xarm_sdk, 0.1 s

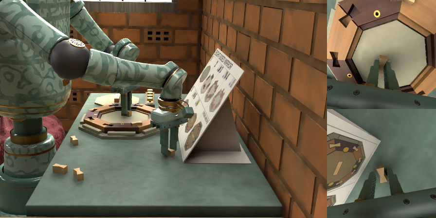R 523 -203 843, 0 0 -100, -60 -80 0, 27. L 343 67 868, 0 0 -100, -38 -93 0, 13. Base. Camera 611 -1245 1284, -10 95 -29, 99 11 2
right.set_servo_cartesian([523.4, -203.3, 843.0, -180.0, 0.1, -37.0])
right.set_gripper_position(206)
left.set_servo_cartesian([343.0, 66.7, 867.8, -179.9, 0.2, -22.1])
left.set_gripper_position(98)
base.move(0.0, 0.0, 0.0)

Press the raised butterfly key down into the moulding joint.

right.set_servo_cartesian([523.4, -203.2, 843.3, -180.0, 0.1, -37.0])
left.set_servo_cartesian([344.7, 69.5, 884.6, -179.9, 0.1, -21.9])
left.set_gripper_position(0)
base.move(0.1, -0.1, 0.0)
